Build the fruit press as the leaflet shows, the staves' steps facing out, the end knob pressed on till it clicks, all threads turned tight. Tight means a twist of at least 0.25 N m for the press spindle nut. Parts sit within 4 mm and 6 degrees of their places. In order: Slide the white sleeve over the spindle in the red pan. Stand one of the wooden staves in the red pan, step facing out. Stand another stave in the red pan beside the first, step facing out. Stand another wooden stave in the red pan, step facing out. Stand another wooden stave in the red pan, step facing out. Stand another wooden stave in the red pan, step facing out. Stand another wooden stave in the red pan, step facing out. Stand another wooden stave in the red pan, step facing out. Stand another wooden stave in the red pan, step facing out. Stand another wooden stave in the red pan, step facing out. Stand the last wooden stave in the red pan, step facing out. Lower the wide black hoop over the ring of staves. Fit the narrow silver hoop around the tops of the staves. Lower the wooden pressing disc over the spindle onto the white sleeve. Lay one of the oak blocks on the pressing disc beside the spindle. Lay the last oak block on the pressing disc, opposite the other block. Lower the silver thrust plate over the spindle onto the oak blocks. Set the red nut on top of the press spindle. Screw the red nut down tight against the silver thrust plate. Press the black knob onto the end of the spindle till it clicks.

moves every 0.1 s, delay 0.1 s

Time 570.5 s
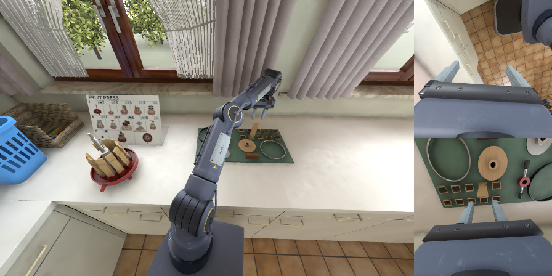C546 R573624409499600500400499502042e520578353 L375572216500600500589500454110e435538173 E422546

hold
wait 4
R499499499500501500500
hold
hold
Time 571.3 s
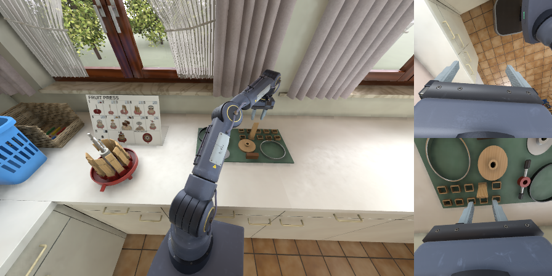C546 R573625409500600500400500503042e519577354 L375572216500600500589500454110e435538174 E422546

hold
R501508498
R501518498500499500500
R500527498
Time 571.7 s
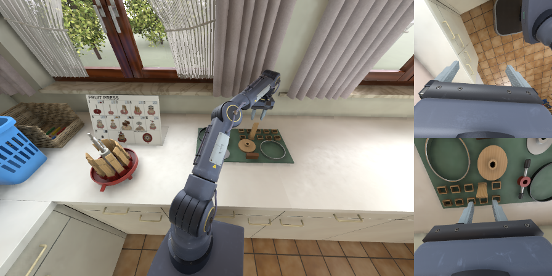C546 R573626409500600500400500503042e519577354 L375572216500600500589500454110e435538174 E422546

R500531498
R500527498
R500517498
R500507499
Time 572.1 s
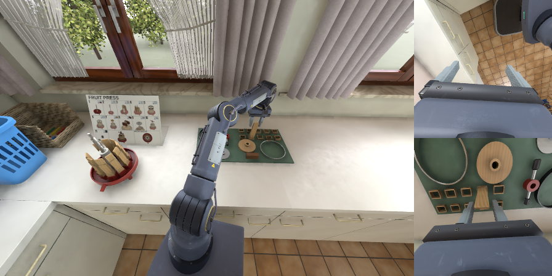C546 R573638409500600500400500502042e516579356 L375572216500600500589500454110e435538173 E422546

hold
hold
R501499498500500500460
R501499498500500500460
R500499499500500500460
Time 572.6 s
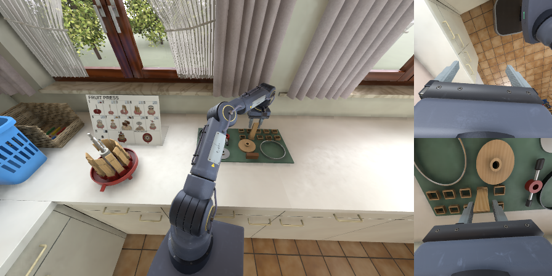C546 R573640409500600500400500502042e515579356 L375572216500600500589500454110e435538173 E422546

R500499499
R500499499500500500468
hold
hold
hold
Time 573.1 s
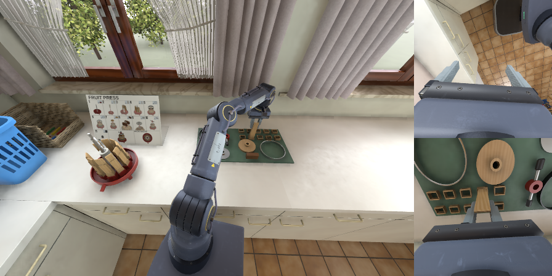C546 R573640409500600500400500502027e515579356 L375572216500600500589500454110e435538173 E422546

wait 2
R500491499
R500482499
R498478498
R493479496500498500500
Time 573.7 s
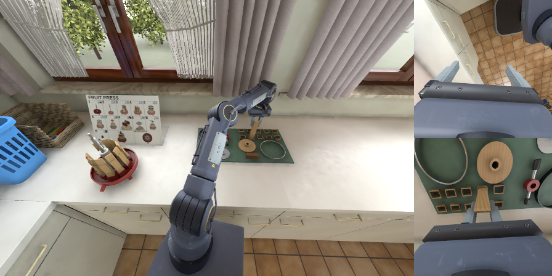C546 R573636409500600500400500502027e516579356 L375572216500600500589500454110e435538173 E422546

R479482494500495500500
R463483492500491500500
R448482493500487500500e454466488
R438479495500484500500
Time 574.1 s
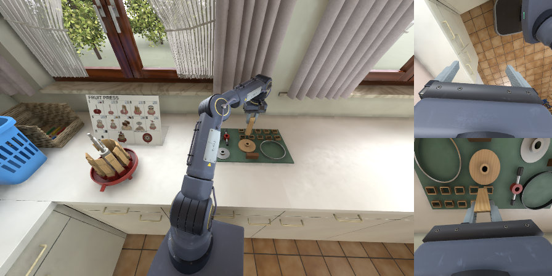C546 R561628407500600500400500492027e507570353 L375572216500600500589500454110e435538173 E422546

R437477498499482500500
R437474502499480500500
R438473505500480501500
R438471507500480501500
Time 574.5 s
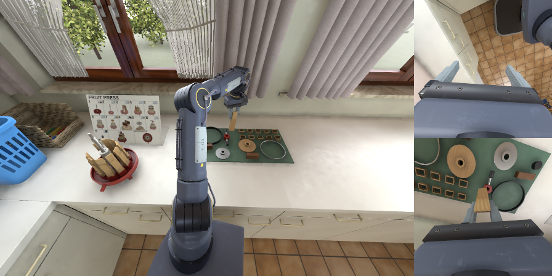C546 R535618407501600500406501465027e491556345 L375572216500600500589500454110e436538174 E422546

R438470508500479500500
R441470508500479500500
R441469507500479501500
R440468504500479501500
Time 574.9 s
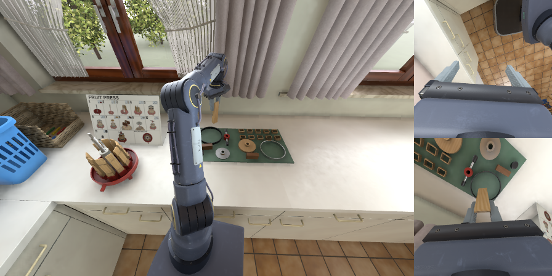C546 R508606411501600500421501438027e484549337 L375572216500600500589500454110e436538174 E422546

R439469500500479500500
R439470496500479500500
R439471490499480501500
R440474484499481501500
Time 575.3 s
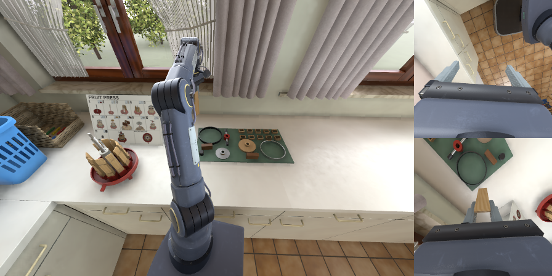C546 R482593411500600500444501417027e479548334 L375572216500600500589500454110e436538174 E422546

R440477478500482501500
R440479473500483500500
R443483468500486500500
R443487464500487501500
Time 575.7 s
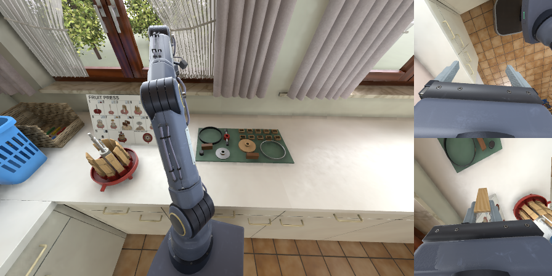C546 R456584402500600500467500405027e474545329 L375572216500600500589500454110e436538174 E422546

R447490461500489501500
R448492457499490500500
R448495454499491500500
R450498454500492500500
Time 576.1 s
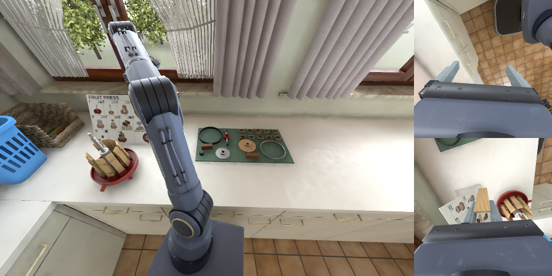C546 R432580385500600500483500401027e472541321 L375572216500600500589500454110e436538174 E422546

R450500452500493501500
R453502452500494501500
R452504450500495500500
R454506451500496500500
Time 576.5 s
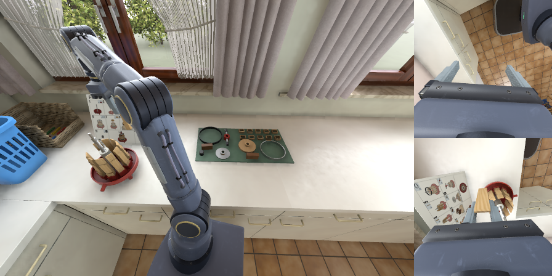C546 R411581365500600500493500400027e469539315 L375572216500600500589500454110e436538174 E422546

R453509450499497500500
R454511450499498501500
R455513452500499501500
R455516453
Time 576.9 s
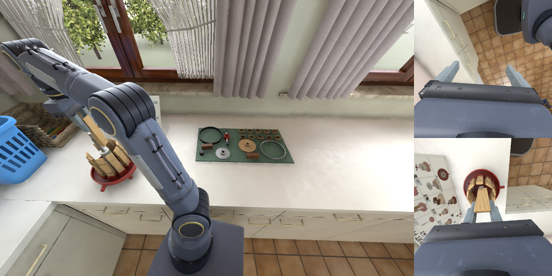C546 R390585344500600500497500400027e460540309 L375572216500600500589500454110e436538174 E422546

R453519455
R454523460
R457528470
R461531482
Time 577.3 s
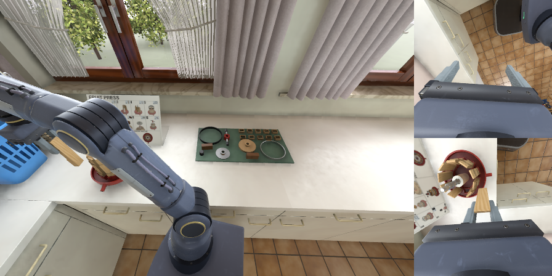C546 R370595326500600500497500400027e446545302 L375572216500600500589500454110e436538174 E422546

R471530503
R481530521
R492526536
R499522543
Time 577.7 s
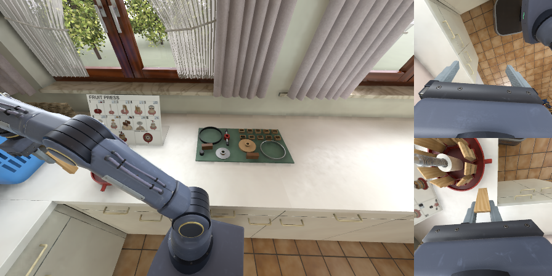C546 R359608329500600500497500400027e434555303 L375572216500600500589500454110e437538174 E422546

R503519545
R505516540
R510515529
R515514517
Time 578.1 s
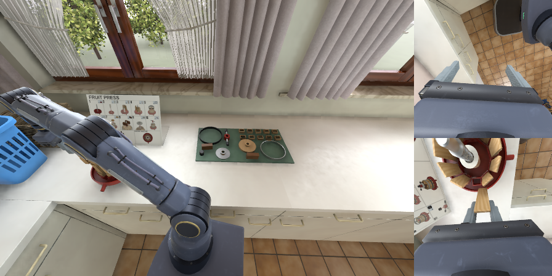C546 R360616347500600500497500400027e430562311 L375572216500600500589500454110e437538173 E422546

R516512507
R514510501
R508508499
R504506499
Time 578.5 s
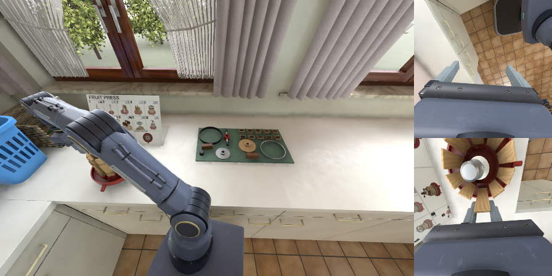C546 R365622350500600500497500400027e434559313 L375572216500600500589500454110e436538174 E422546

hold
hold
hold
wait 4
R502501500500500499500
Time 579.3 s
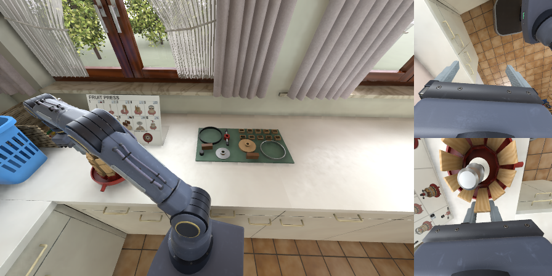C546 R365623350500600500497500400027e435558313 L375572216500600500589500454110e436538174 E422546

R502502500
R501504500
R501507499
R501511499
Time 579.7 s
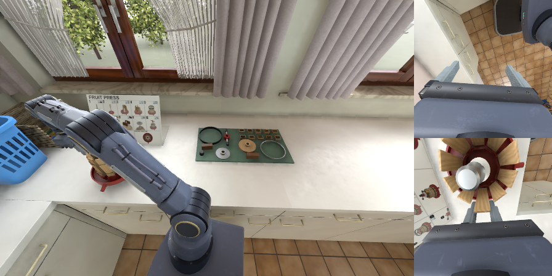C546 R366625350501600500497500400027e434559313 L375572216500600500589500454110e436538174 E422546

R501514499
R501512500
R501509500
R501504499
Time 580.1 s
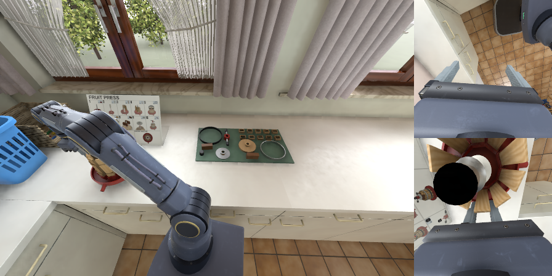C546 R366630350501600500497500400027e433559313 L375572216500600500589500454110e437538174 E422546

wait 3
R501500499500500500510
R501500499500500500506
hold
hold
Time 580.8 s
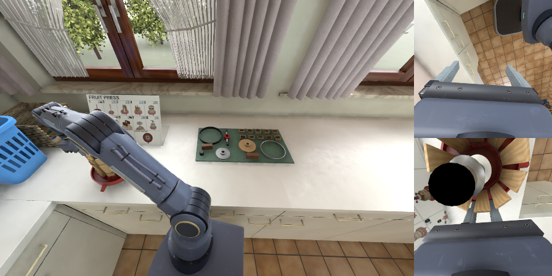C546 R365631350501600500497500400027e433560313 L375572216500600500589500454110e436538174 E422546

hold
R502499500
hold
hold
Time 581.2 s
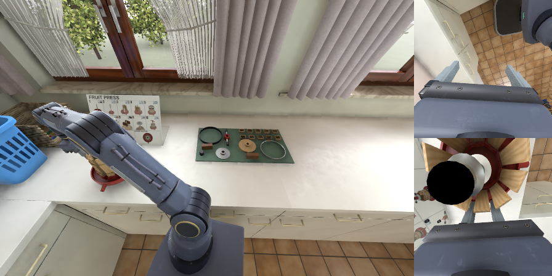C546 R366631350501600500497500400033e433560313 L375572216501600500589500454110e436538174 E422546

hold
R495493499
R489487499
R488484500
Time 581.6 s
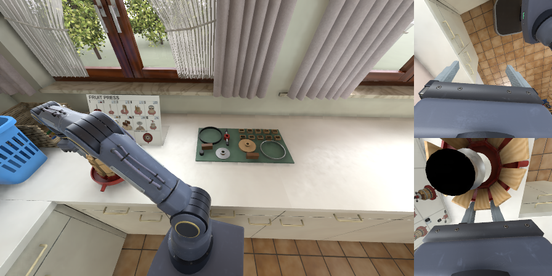C546 R364629350501600500497500400033e433560313 L375572216500600500589500454110e436538174 E422546

R491482500
R497473499
R501464499
R502465499
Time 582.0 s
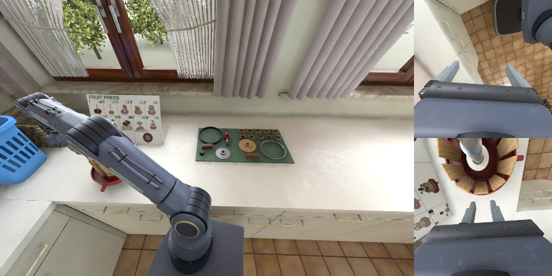C546 R361620350501600500497500400033e430564313 L375572216500600500589500454110e437538174 E422546

R501476500
R500487500
hold
hold
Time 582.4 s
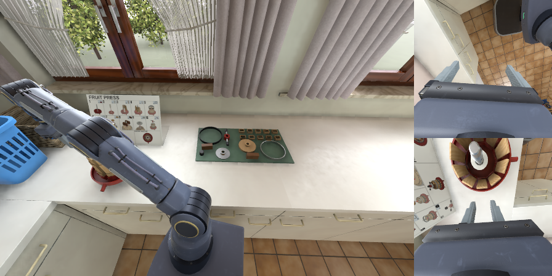C546 R361611350501600500497500400033e429565314 L375572216500600500589500454110e437538174 E422546

hold
B502502495
B509508482
B517516464
B524523449
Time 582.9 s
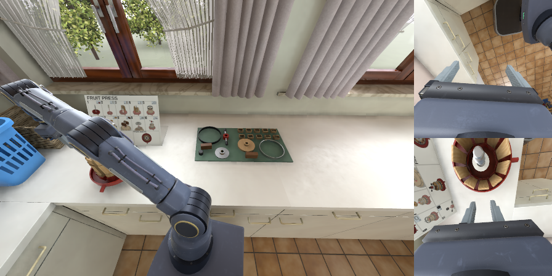C546 R360611350501600500497500400033e428565314 L375572216500600500589500454110e435538173 E422546

B527526442
B527525443
B523521451
B516515466
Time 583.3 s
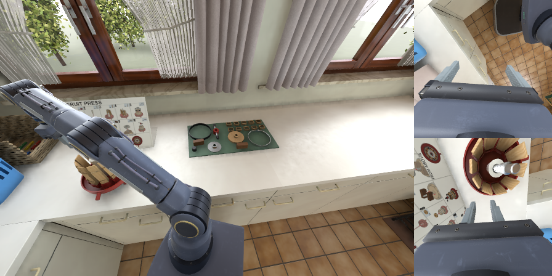C546 R361611351501600500497500400033e429566315 L375572216501600500589500454110e437538174 E422546

B507507483
L503499500 B502502492
B501501487
B502502476
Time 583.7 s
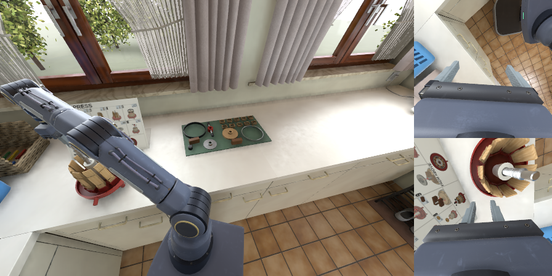C546 R361611350501600500497500400033e429565314 L376572216500600500589500454110e437538174 E422546

B503504467
B504505458
B505506448
B506507440
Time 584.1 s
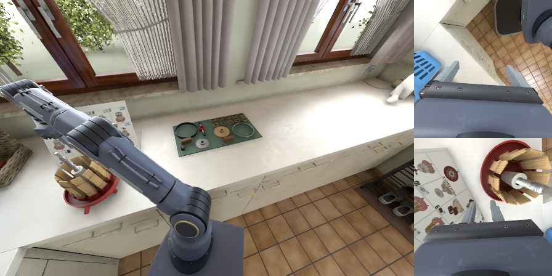C546 R361611350501600500497500400033e429565314 L375572216501600500589500454110e437538174 E422546

B506508434
B507509427
B507509423
B508509420
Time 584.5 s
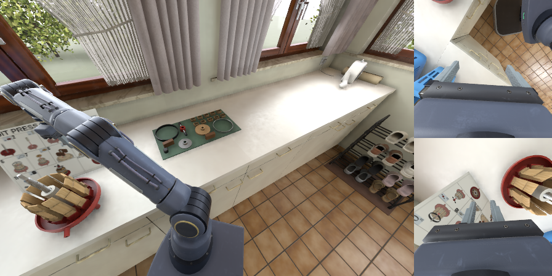C546 R361611350501600500497500400033e429565314 L375572216501600500589500454110e436538174 E422546

B508509418
B508510417
B508510417
B508509420
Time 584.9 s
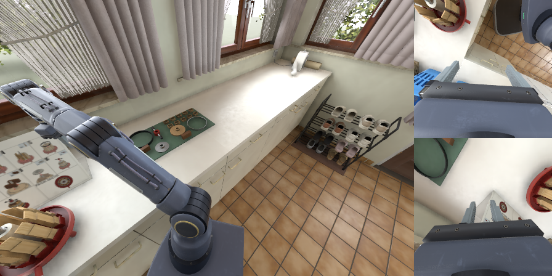C546 R361611350501600500497500400033e429565314 L375572216501600500589500454110e437538174 E422546

B507508425
B506508430
B506508436
B506507440
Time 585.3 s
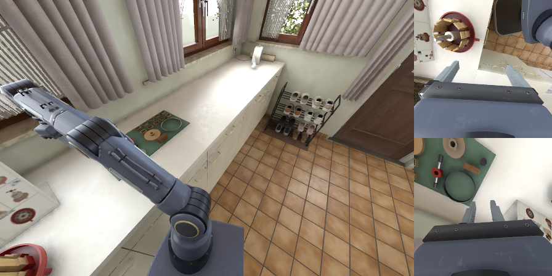C546 R361611350501600500497500400033e431565315 L375572216501600500589500454110e435538175 E422546

B505506450
B504505457
B503504468
B502503477
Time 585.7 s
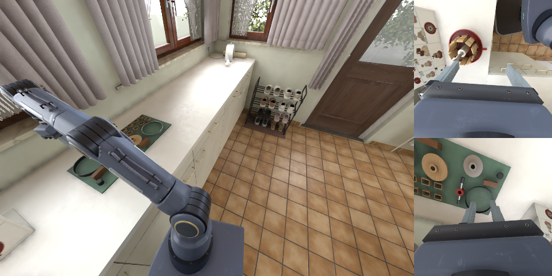C546 R361611350501600500497500400033e429565314 L375572216501600500589500454110e437538174 E422546

B501501487
hold
hold
hold
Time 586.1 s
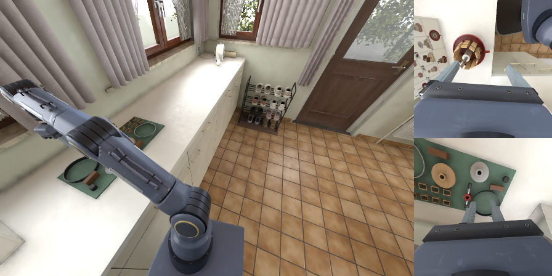C546 R361611350501600500497500400033e429565314 L375572216500600500589500454110e437538174 E422546

hold
E506500
E526500
E557500
E591500
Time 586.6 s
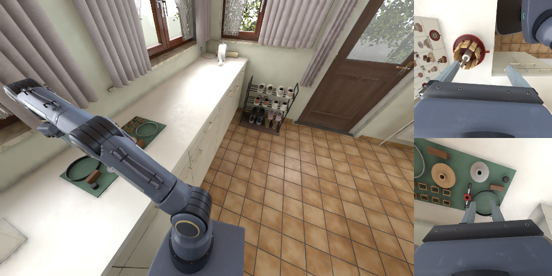C546 R364611354501600500494500400033e431565316 L375572220500600500588500452110e435538175 E424546

E619500
E637500
E643500
E635500
